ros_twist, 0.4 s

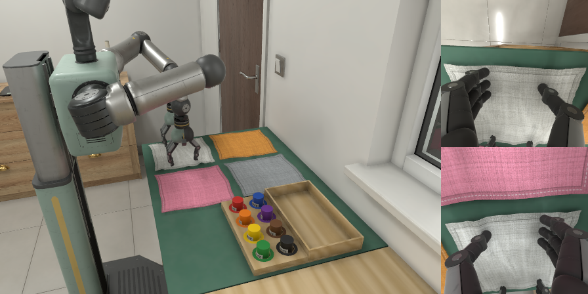R 343 107 29, -2 1 -100, -100 2 2, 84, tips 0 -51 145, 23 51 146, 0 50 146, -23 50 146. L 342 295 28, 0 1 -100, 100 -3 0, 84, tips 0 51 145, 23 -51 147, 0 -50 147, -23 -50 147. Base. Camera 173 -1131 721, 23 86 -46, 96 -27 -2

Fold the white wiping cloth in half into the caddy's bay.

right_twist: {linear: {x: 0.015, y: 0.001, z: -0.012}, angular: {x: 0.00, y: 0.01, z: 0.04}}
right_gripper: {position: 0.084}
right_thumb: {thumb_x: 0.000, thumb_y: 0.000, thumb_z: 0.000}
right_index: {index_x: 0.000, index_y: 0.000, index_z: 0.000}
right_middle: {middle_x: 0.000, middle_y: 0.000, middle_z: 0.000}
right_ring: {ring_x: 0.000, ring_y: 0.000, ring_z: 0.000}
left_twist: {linear: {x: 0.007, y: 0.000, z: -0.011}, angular: {x: 0.00, y: 0.01, z: 0.03}}
left_gripper: {position: 0.084}
left_thumb: {thumb_x: 0.000, thumb_y: 0.000, thumb_z: 0.000}
left_index: {index_x: 0.000, index_y: 0.000, index_z: 0.000}
left_middle: {middle_x: 0.000, middle_y: 0.000, middle_z: 0.000}
left_ring: {ring_x: 0.000, ring_y: 0.000, ring_z: 0.000}
cmd_vel: {linear: {x: 0.000, y: 0.000}, angular: {z: 0.000}}
